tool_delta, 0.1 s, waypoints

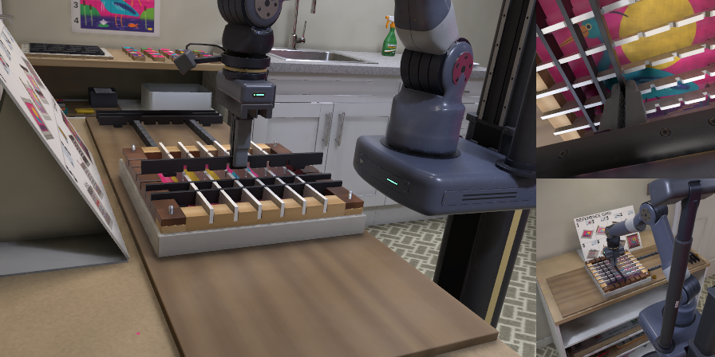R -23 235 742, 0 100 0, -40 0 92, 4. Base. Camera 329, 3 34 94, 100 -9 0

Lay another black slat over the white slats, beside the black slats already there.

R500500524500500499496 B501500500
